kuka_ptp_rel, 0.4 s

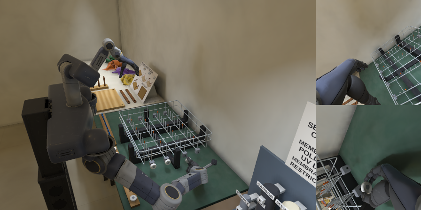R joints 40 66 -101 59 136 -43 64, 590 -56 70, 0 100 -2, 42 -1 -91, 27, tips 15 24 124, 24 66 126, 6 67 125, -10 42 56, -22 41 51. L joints 83 97 -38 83 90 -106 3, 400 459 447, 0 0 -100, -100 0 0, 96, tips 15 12 123, 21 -106 124, 4 -106 125, -13 -107 122, -28 -104 102. Torso joints 575. Base. Camera 29 -911 986, 34 81 -48, 92 -39 0

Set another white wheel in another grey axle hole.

R: PTP_REL {A1 -2.13, A2 -0.17, A3 0.16, A4 0.32, A5 -0.81, A6 1.98, A7 1.82}
R: GRIP(12.5)
